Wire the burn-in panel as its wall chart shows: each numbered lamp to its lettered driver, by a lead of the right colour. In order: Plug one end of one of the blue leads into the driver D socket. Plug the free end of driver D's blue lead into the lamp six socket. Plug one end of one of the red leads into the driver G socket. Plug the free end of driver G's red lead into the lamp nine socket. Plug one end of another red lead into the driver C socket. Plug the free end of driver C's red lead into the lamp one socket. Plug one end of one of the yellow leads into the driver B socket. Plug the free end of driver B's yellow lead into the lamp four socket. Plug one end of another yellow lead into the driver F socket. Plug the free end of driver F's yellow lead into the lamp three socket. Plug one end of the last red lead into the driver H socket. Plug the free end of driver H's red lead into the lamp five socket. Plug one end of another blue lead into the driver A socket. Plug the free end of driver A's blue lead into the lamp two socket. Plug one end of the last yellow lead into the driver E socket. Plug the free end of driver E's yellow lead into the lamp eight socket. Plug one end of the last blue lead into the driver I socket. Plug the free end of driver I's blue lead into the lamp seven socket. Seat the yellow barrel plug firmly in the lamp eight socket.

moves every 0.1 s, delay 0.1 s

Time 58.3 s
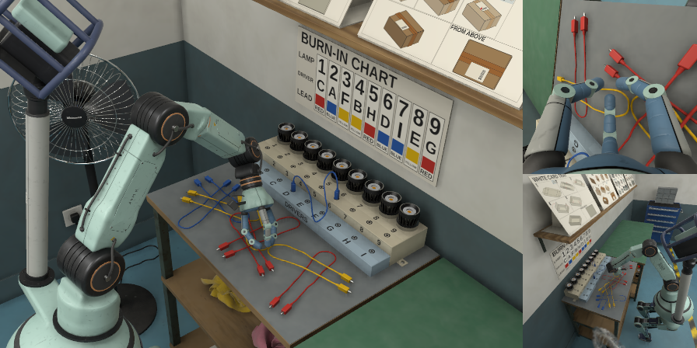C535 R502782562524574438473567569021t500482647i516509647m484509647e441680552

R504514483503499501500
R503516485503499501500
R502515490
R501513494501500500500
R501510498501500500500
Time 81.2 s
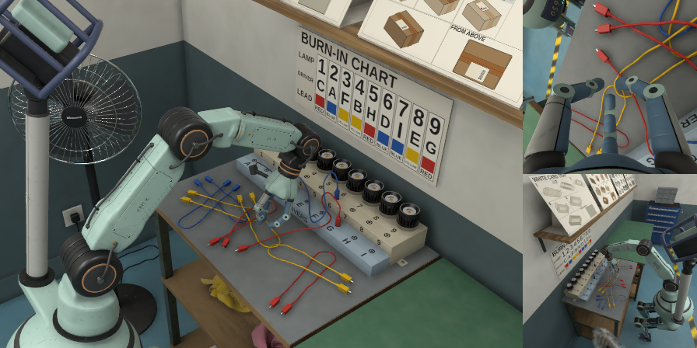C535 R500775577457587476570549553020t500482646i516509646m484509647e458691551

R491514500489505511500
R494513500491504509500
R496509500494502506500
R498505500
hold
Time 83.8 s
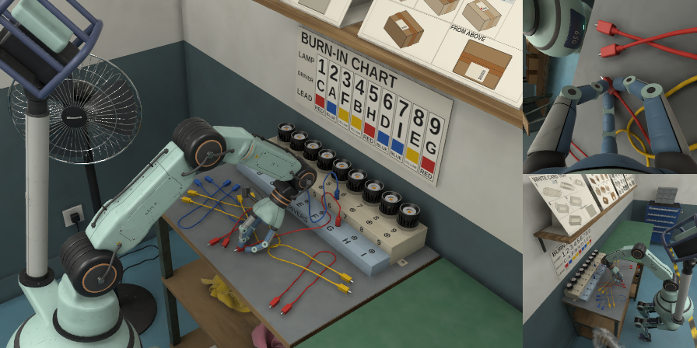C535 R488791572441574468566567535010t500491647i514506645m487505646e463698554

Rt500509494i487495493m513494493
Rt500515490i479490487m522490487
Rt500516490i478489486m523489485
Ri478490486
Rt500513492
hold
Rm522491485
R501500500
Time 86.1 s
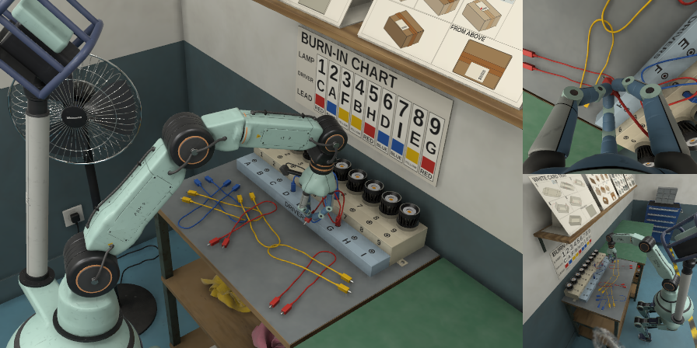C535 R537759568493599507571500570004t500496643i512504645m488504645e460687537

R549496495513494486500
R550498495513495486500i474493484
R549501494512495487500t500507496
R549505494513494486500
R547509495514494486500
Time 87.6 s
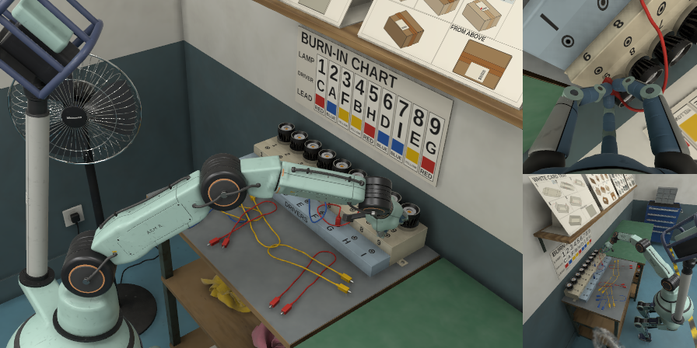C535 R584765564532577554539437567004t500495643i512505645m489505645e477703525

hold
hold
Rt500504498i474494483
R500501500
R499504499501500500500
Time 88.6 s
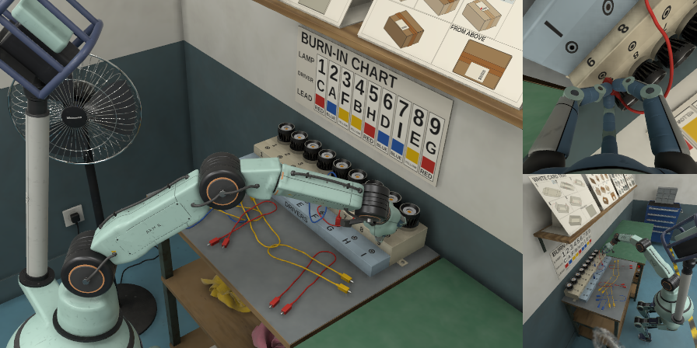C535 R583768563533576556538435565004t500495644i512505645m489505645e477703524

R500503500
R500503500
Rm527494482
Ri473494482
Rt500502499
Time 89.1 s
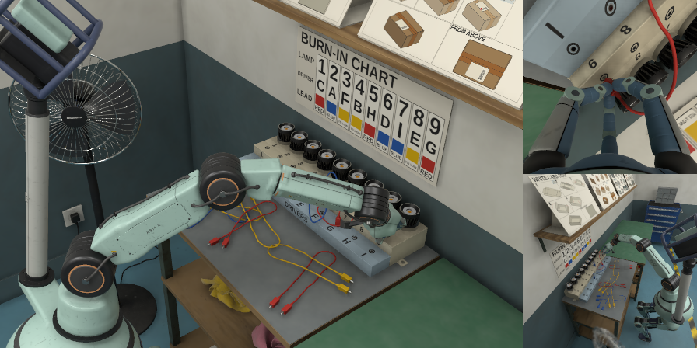C535 R583769563533576556538435565004t500496644i512506645m489505645e478703524

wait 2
R500505501
R500508501500499501500
R501510500500493501500
R503511500500487501500
R504512500500484501500i472494482
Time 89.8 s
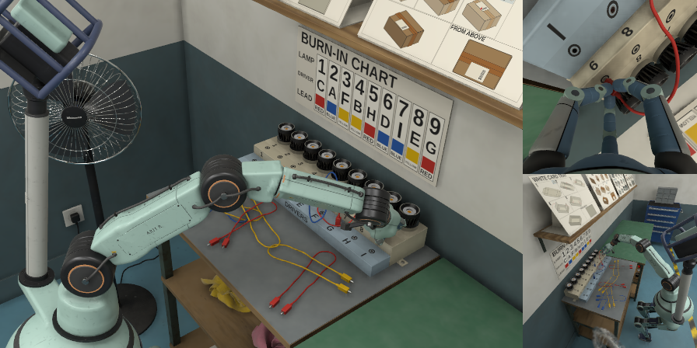C535 R583770563529576559534435568004t500497643i512506645m489507645e481709523

R503512500500485501500
R502511501500490500500m527493482
R501508501
R501503501t500499500
R501499501i473491482
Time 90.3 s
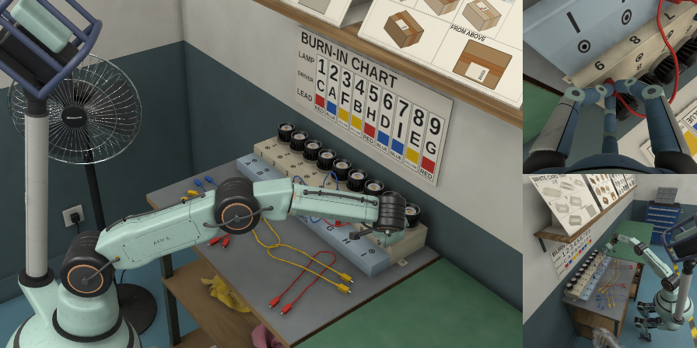C535 R584772563519575563521434572005t500498643i512508645m489507644e486718521

R500499501
Rt500501500
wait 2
Rt500501500i486495493m514495493
Rt500500499i499500500m501500500
Rt500498500i502501500m498501500
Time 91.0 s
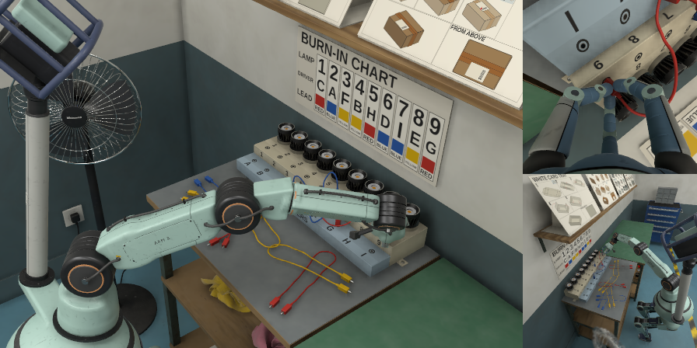C535 R584771563518576563521435573005t500496644i513507645m488506645e486718521

Rt500496500i502502500m498502500
hold
hold
hold
hold
R499496499
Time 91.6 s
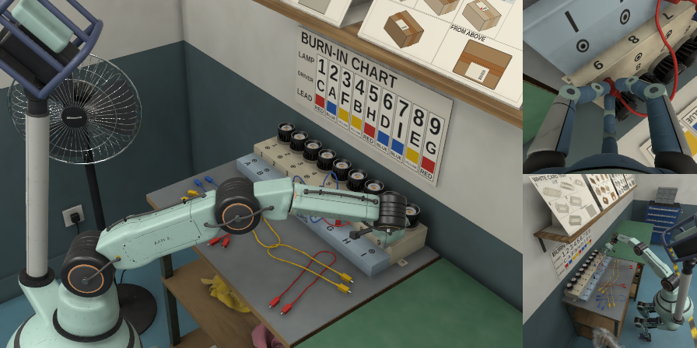C535 R584771563518576563521435573012t500492643i515508645m486508645e486718521

R496488497
R487482497497500501500i498499500
R477479500493500503500t500497501
R466481504488500504500t500493502i499499501m501500501
R457485507484500505500t500492502i501500501m500500501
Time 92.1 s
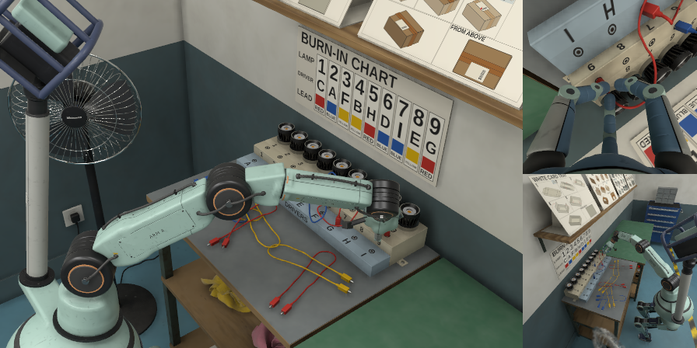C535 R574763562516582555524443578013t500489644i514508645m486508645e478704524

R452490510482500506500t500494502i501501501m499501501
R450494512482500506500
R450497513482500506500t500498501i501501501
R449500514481500507500i501501500
R450502514481500507500
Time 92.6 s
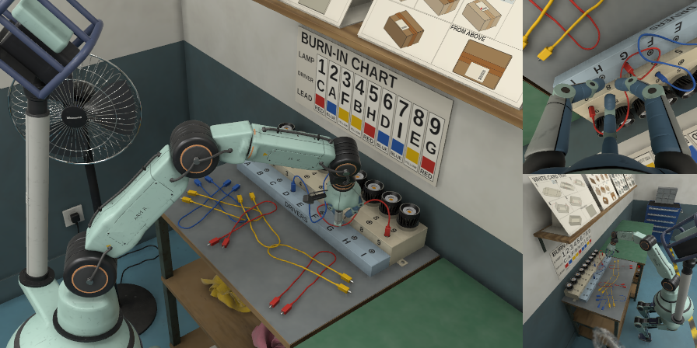C535 R547761568507596526529473592019t500483647i515509647m485509646e459685533

R450504515481500506500
R450506516481500506500
R450507515481500507500
R451508515481500507500
R452510515481500506500
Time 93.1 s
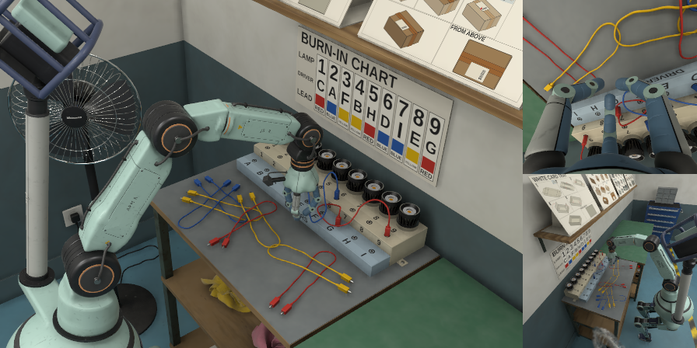C535 R520764575497600492530509595020t500482647i515509646m485509646e447679541

R451512516481500507500
R452513516482501507500
R453516516482501506500
R453518515481500506500
R457519514482500506500
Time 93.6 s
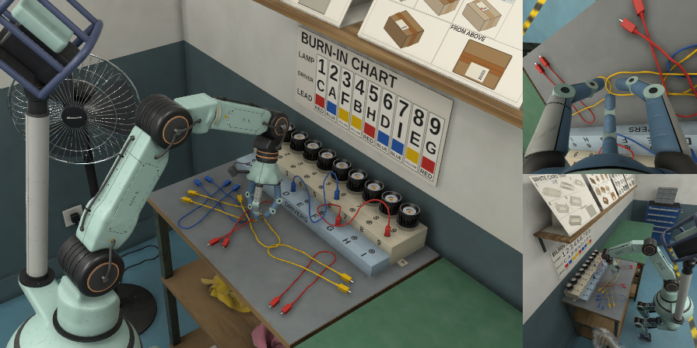C535 R493771582487590459528544585020t500482647i515509646m485509646e444681552

R462520512482501506500
R469519510484501506500
R478518508487500505500
R487513504492500504500
R494507501496501502500
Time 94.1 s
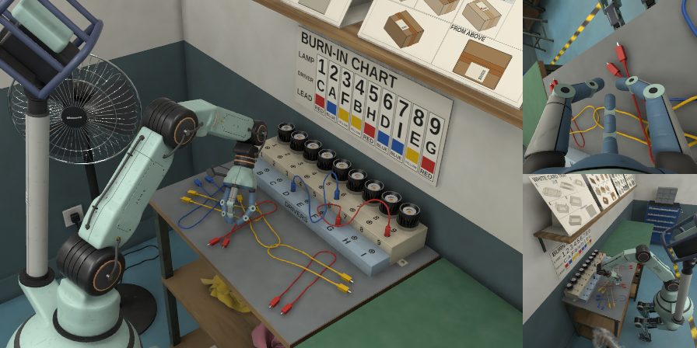C535 R478780586479575437524566571020t500482647i515509646m485509646e446691565

hold
hold
hold
R497500490503500499500t500498500i501501500m498501500
R493502480505500498500
R489503472507500498500
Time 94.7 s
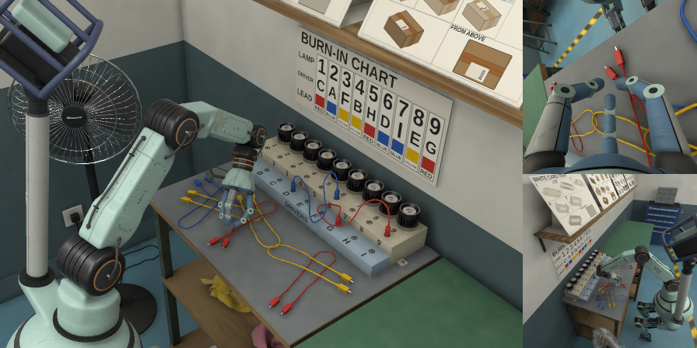C535 R477781583479576438525565572021t500481647i516510646m484509646e444687562

R489505471509500498500
R490507471510501497500i501500500
R490510473509501497500
R492512480506501498500
R495513488504500499500
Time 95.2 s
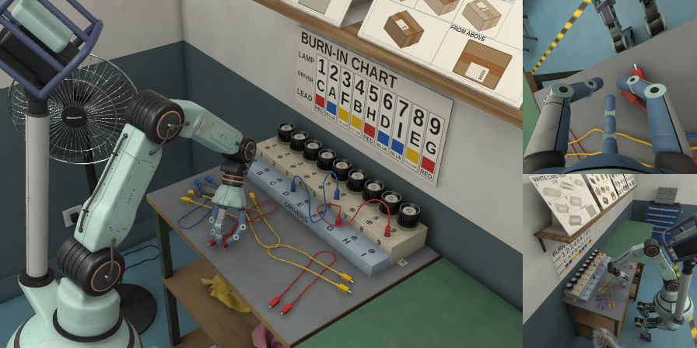C535 R472786569483585451528552581023t500480647i517510646m483510646e438677549

R498512494
R500509498
R502505506498500500500
R504502513496500501500
R505501516495500502500
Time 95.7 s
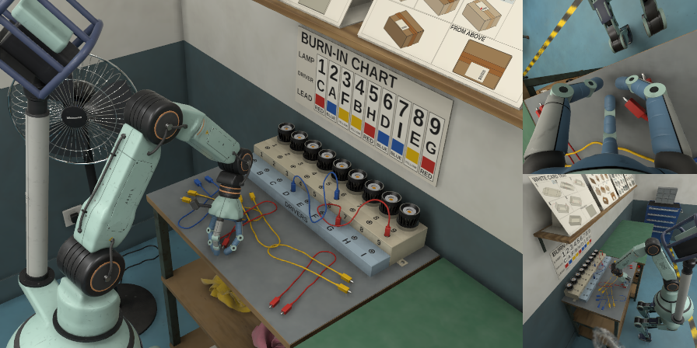C535 R471790568483586451528551581023t500480647i517509646m483510646e440679552

R506501516494500502500i500501501m500501501
R506501516493500502500
R506501517493500502500
R506501516495500502500
R505501514496500502500t500501500i499501500m501501500
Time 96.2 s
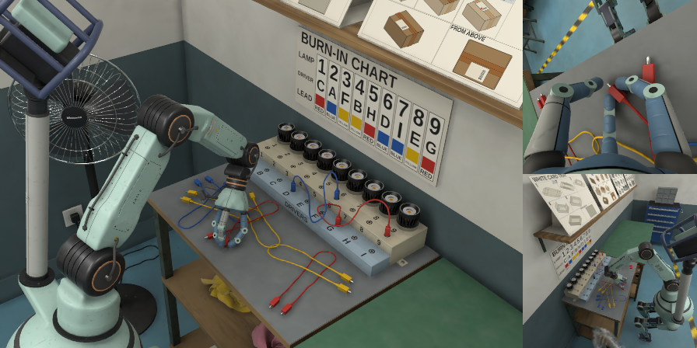C535 R474790577479579442526562574022t500480647i516509647m484509646e445687561

R503502507t500505498i495498498m505498498
R501504501499500500500t500509496i489494495m510495495
Rt500500501i501501501m500501501
Rt500497502i503503502m498503502
Rt500501502i502504502m497504502
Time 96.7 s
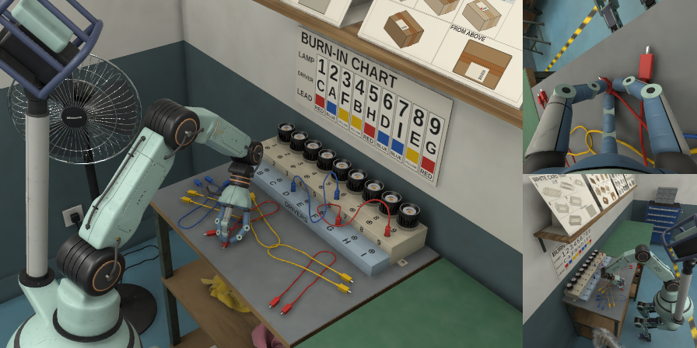C535 R475791579478577440525564572014t500485646i514505645m486506645e446690563

Ri501503501
Rt500505500
Rt500505500
Rt500505500
R500501500t500503498i496500499m504500499
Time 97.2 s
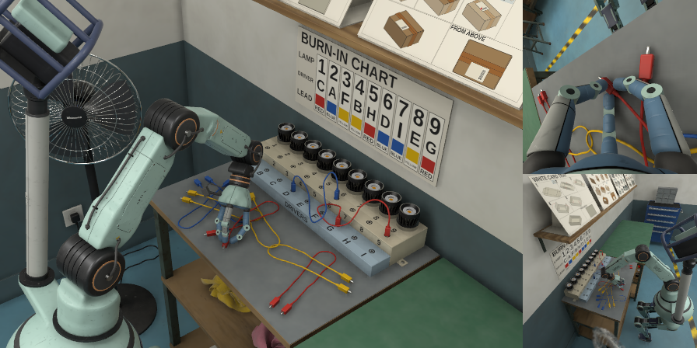C535 R475791579478577440525564572012t500489647i514506646m486506645e446690563

Rt500509494i487494493m513494494
Rt500515490i479489487m521490488
Rt500515491i478489485m522489486
Rm521490486
Ri478492486
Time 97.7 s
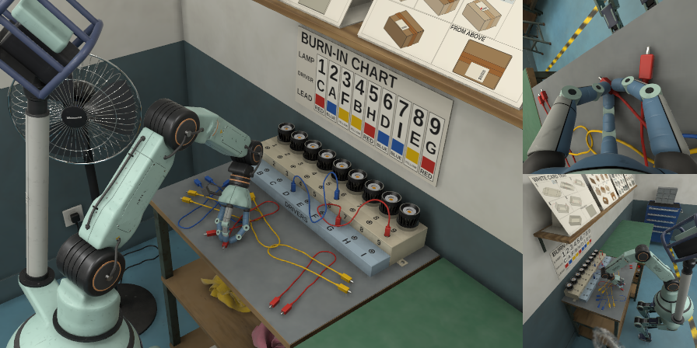C535 R475791579478577439525564572006t500493644i512504645m488504644e446690563

Rt500512493m521492487
Rm521492486
R500501500
R503496499
R506490498502500499500
R510482498507500497500t500509495i477492485m522492486
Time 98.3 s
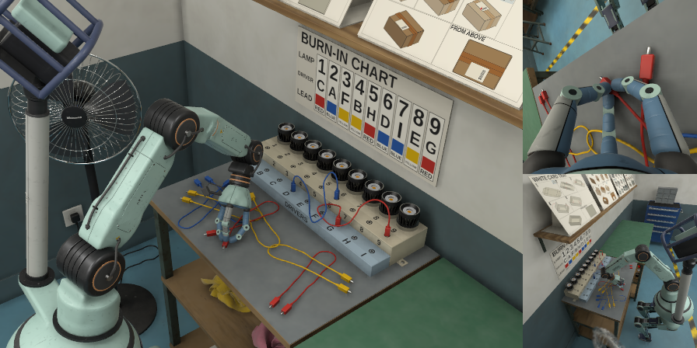C535 R476790579478577440525564572005t500495643i512504645m488504644e446689562

R513477500512500496500
R517472505516500494500i476493485
R521470512518500493500m523493485
R524472519518501493500
R526475525518501494500
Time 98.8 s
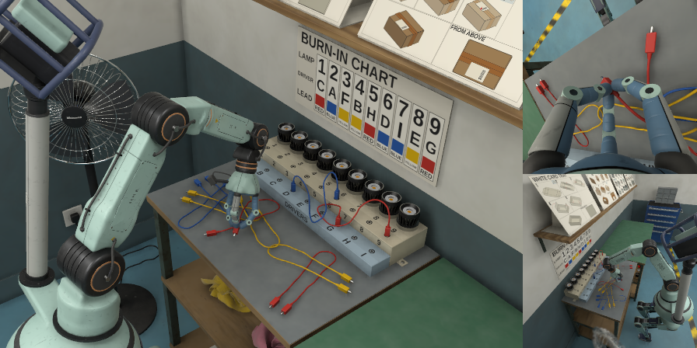C535 R485776583487592462531540586004t500495643i512504645m488505644e440678550

R525479529518500494500t500508496
R524482532519500493500t500507496i475493484
R523486535519501492500m524493485
R522489536519501493500
R521492538519500493500
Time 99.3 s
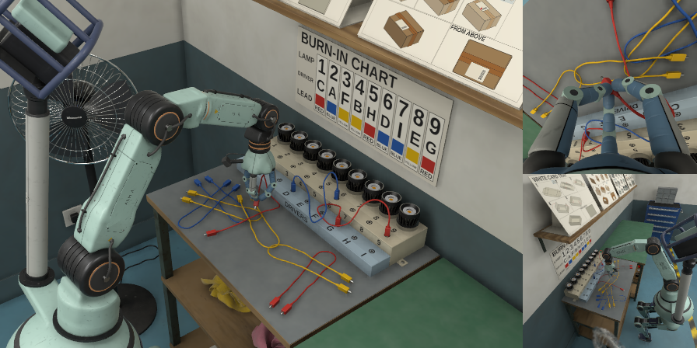C535 R499766601498600495535505594004t500495643i512505645m488505644e440677548

R520496539519500493500i475494484
R519499540519501493500t500506497
R517503540519501493500
R514508539519500493500m524494484
R511511536519500493500m525494484
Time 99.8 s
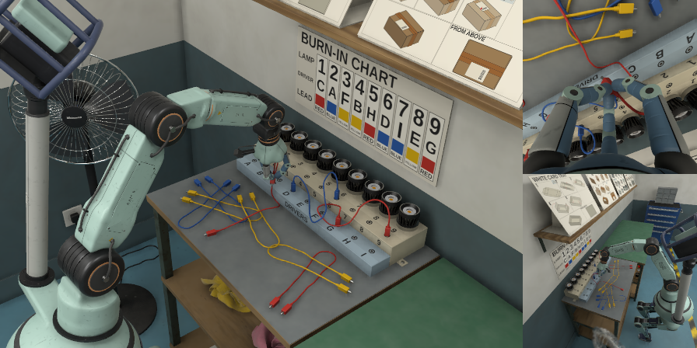C535 R509765623511595529533469589004t500495643i512505645m488505645e442679549

R507514531519500493500t500505497
R504515524519501493500i475494484
R502515517516501494500
R500512510512500495500
R499508505507500497500t500504498i474495484
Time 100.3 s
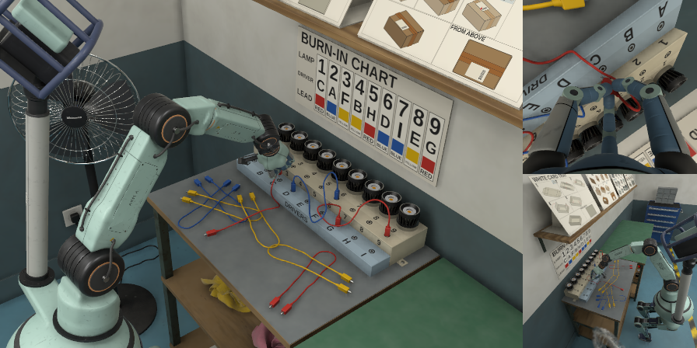C535 R513771638521580557529440574004t500495643i512505645m488505645e443680550

hold
hold
Rt500503498m525494484
hold
R500502500501500501500t500503499
